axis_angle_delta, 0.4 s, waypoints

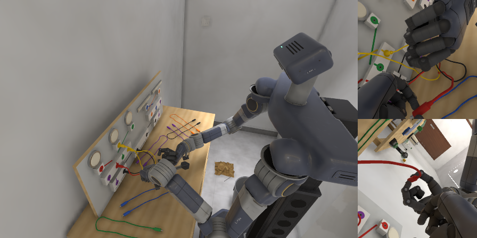R 511 62 223, 93 32 19, -32 95 0, 11, tips 18 28 106, 18 66 107, 6 43 74, -10 40 66, -22 39 60. L 494 160 162, 5 5 -100, -63 78 1, 2, tips 18 -34 106, 19 -57 107, 6 -45 63, -10 -43 56, -22 -42 51. Base. Camera 302 626 878, 16 -79 -59, -98 -21 2

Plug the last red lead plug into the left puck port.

right position: -2.6 7.3 -0.6; rotation: -0.50 0.13 0.86 0.1; gripper: 1.1; thumb: 0.0 0.0 0.0; index: 0.0 0.0 0.0; middle: 0.0 0.0 0.0; ring: 0.0 0.0 0.0; little: 0.0 0.0 0.0
left position: 1.4 -0.8 2.5; rotation: -0.03 0.04 -1.00 17.5; gripper: 0.0; thumb: 0.0 -0.5 -0.2; index: 0.0 0.4 -0.2; middle: 0.0 0.0 -0.1; ring: 0.0 0.0 0.0; little: 0.1 0.0 0.0
base: 0.0 0.0 0.0
